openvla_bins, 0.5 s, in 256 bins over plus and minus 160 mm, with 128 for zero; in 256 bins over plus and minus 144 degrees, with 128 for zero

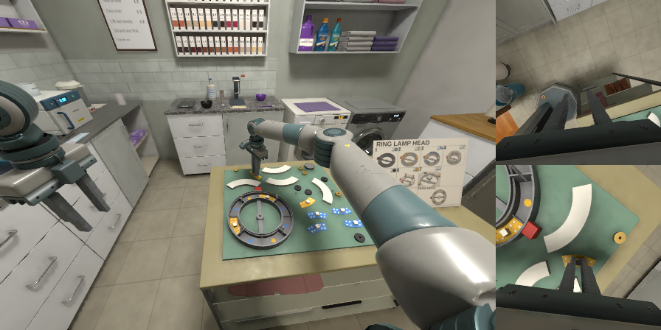R 41 41 881, 0 80 60, -52 -51 68, 13. L -370 123 396, 0 80 60, 9 -60 80, 44. Base. Camera 1427, 0 -80 -60

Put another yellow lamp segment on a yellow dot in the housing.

125 95 87 128 134 133 20 128 128 128 128 128 128 87 128 128 128
